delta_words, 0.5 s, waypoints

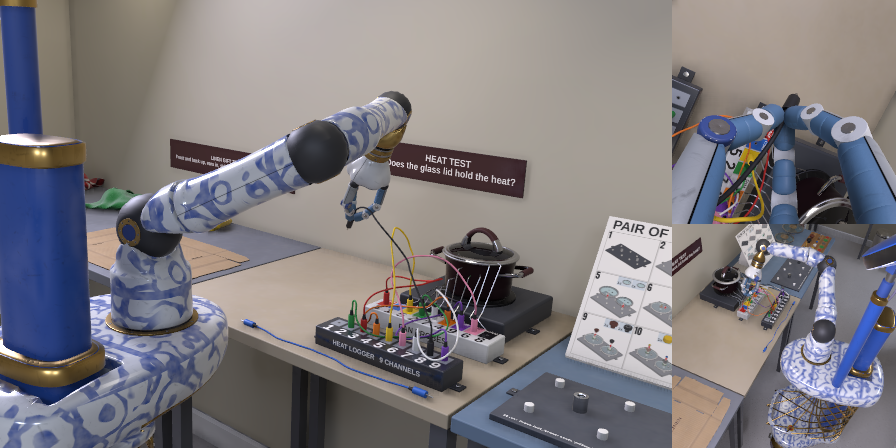R 51 349 1488, -25 90 36, 65 -13 75, 1, tips 0 -9 147, 7 5 146, -8 5 147. Base. Camera 590, 1 24 97, 100 -4 0

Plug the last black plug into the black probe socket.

R right 94 up 19 near 75 tipnear 8 cw 7 tipright 5 close 1t500506497i490493494m506499498 B500500500
